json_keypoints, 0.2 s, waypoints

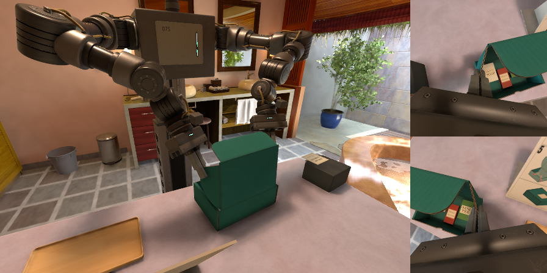R 610 -144 172, 51 24 -82, 48 -88 4, 2. L 606 113 172, 52 -22 -83, -44 -90 -4, 2. Base. Camera 983 -332 455, -82 43 -39, 47 88 -1
{"right": {"points": [548.8, -172.2, 271.2, 605.2, -134.0, 171.8, 615.6, -153.2, 172.7]}, "left": {"points": [544.1, 139.2, 271.3, 601.5, 103.0, 171.7, 611.2, 122.6, 172.5]}, "base": [0.0, 0.0, 0.000]}

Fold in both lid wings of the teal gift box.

{"right": {"points": [532.4, -153.8, 264.3, 599.2, -125.3, 168.3, 605.3, -144.4, 169.0]}, "left": {"points": [527.6, 120.0, 264.0, 595.7, 93.7, 168.2, 601.2, 113.2, 168.9]}}
